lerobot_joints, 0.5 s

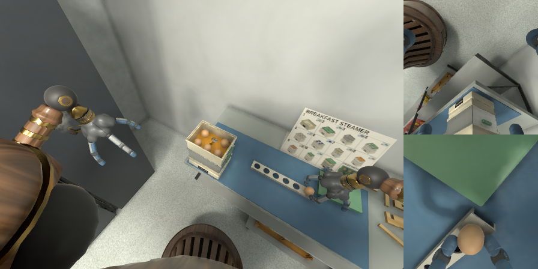R joints 87 86 -125 110 75 -49 -125, 495 -507 873, 13 13 -98, -89 46 -5, 162, tips 0 -142 158, 140 0 160, 1 40 179, -40 -1 179. L joints -74 -61 97 129 83 -103 -94, 419 477 1095, 9 -26 -96, 44 88 -20, 195, tips 0 110 179, 110 0 179, 0 -110 179, -110 0 179. Torso joints 456. Base. Camera 106 16 1693, 60 14 -79, 22 -98 0
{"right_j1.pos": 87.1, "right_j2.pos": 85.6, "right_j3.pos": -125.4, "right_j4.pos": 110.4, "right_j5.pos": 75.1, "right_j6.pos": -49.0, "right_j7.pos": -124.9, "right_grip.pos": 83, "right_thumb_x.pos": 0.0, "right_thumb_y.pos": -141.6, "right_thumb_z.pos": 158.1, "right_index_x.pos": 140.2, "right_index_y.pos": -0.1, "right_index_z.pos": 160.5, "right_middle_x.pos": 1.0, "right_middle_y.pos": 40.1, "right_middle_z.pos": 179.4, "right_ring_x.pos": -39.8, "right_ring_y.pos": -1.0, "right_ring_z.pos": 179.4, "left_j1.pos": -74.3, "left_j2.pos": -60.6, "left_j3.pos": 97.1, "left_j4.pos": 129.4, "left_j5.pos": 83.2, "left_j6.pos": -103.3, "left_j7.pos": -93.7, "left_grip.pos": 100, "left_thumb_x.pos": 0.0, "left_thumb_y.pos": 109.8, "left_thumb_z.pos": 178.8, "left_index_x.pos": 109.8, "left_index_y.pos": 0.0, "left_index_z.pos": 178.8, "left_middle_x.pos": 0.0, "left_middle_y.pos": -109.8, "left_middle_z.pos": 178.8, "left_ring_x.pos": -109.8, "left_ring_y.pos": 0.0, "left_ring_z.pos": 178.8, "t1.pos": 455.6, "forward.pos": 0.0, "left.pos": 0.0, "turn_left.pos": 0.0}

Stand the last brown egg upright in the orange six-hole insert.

{"right_j1.pos": 87.9, "right_j2.pos": 88.2, "right_j3.pos": -123.2, "right_j4.pos": 113.2, "right_j5.pos": 77.2, "right_j6.pos": -50.5, "right_j7.pos": -124.5, "right_grip.pos": 76, "right_thumb_x.pos": 0.0, "right_thumb_y.pos": -142.0, "right_thumb_z.pos": 158.2, "right_index_x.pos": 140.2, "right_index_y.pos": -0.1, "right_index_z.pos": 160.5, "right_middle_x.pos": -2.6, "right_middle_y.pos": 34.2, "right_middle_z.pos": 177.4, "right_ring_x.pos": -34.2, "right_ring_y.pos": 2.5, "right_ring_z.pos": 177.7, "left_j1.pos": -74.2, "left_j2.pos": -60.5, "left_j3.pos": 97.0, "left_j4.pos": 129.4, "left_j5.pos": 83.2, "left_j6.pos": -103.3, "left_j7.pos": -93.8, "left_grip.pos": 100, "left_thumb_x.pos": 0.0, "left_thumb_y.pos": 109.8, "left_thumb_z.pos": 178.8, "left_index_x.pos": 109.8, "left_index_y.pos": 0.0, "left_index_z.pos": 178.8, "left_middle_x.pos": 0.0, "left_middle_y.pos": -109.8, "left_middle_z.pos": 178.8, "left_ring_x.pos": -109.8, "left_ring_y.pos": 0.0, "left_ring_z.pos": 178.8, "t1.pos": 455.7, "forward.pos": -0.1, "left.pos": 0.1, "turn_left.pos": 0.0}
